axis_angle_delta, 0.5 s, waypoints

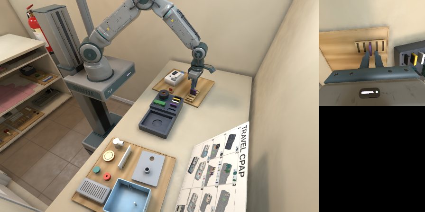R 603 187 92, 0 0 -100, -13 -99 1, 15. Base. Camera 749 -572 679, -32 63 -71, 90 43 -2

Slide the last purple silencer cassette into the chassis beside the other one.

position: 0.2 0.4 -3.7; rotation: 0.97 0.21 -0.07 0.6
base: 0.0 0.0 0.0
